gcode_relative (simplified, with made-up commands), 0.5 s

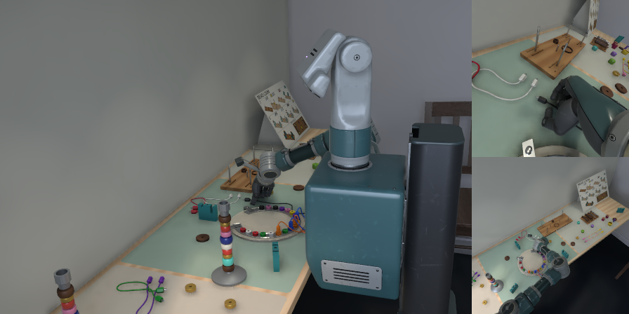R 477 -640 -4, 31 7 -95, 21 -98 0, 10, tips 17 30 106, 18 65 107, 7 44 74, -10 40 66, -21 39 60. Base. Camera -61 842 699, 35 -88 -32, -93 -35 -6

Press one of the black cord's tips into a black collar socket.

G91 G1 X0.7 Y0.3 Z-0.7 A0.0 B0.0 C0.0 S0.6
M100 (thumb) 0.2 4.1 -0.1
M100 (index) 1.5 -8.0 0.2
